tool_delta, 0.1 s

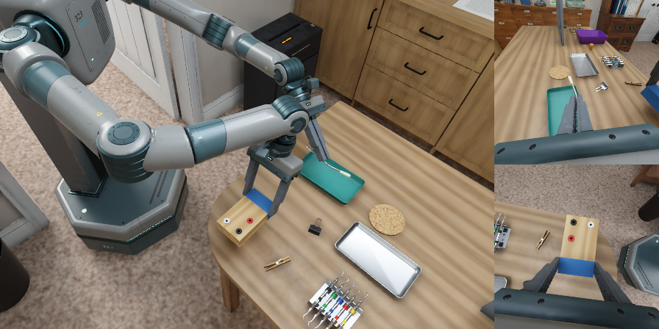R 45 788 509, -20 95 -23, -73 1 69, 80. L 228 785 660, 39 59 -71, -78 -19 -59, 3. Camera 891, 1 78 62, 100 -1 0

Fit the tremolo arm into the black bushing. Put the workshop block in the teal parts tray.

R494515482507501476490 L518507476493507488497
